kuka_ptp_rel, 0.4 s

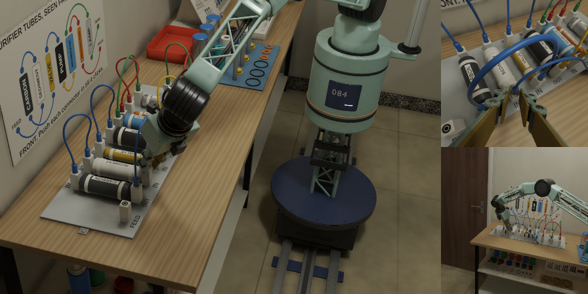R joints 20 64 55 -30 72 118, 902 -497 95, -29 -40 -87, -81 58 0, 24. Torso joints 155. Base. Camera 2062 -25 1075, -79 -18 -59, -26 96 5

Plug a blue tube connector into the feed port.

PTP_REL {A1 -1.21, A2 -1.96, A3 2.07, A4 1.15, A5 0.65, A6 -6.04}
